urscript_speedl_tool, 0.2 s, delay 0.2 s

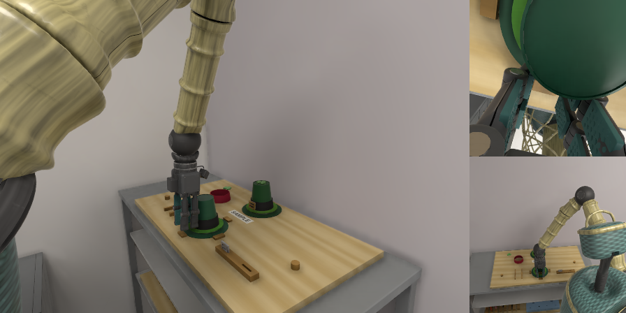R -152 351 741, -5 100 -4, 55 -1 -83, 31. Base. Camera 411, -1 22 97, 100 3 0

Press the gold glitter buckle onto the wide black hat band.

speedl(in_tool([0.003, -0.003, -0.005, -0.01, 0.02, -0.01]), a=5)
rq_move(193)
set_base([0.000, 0.000, 0.00])
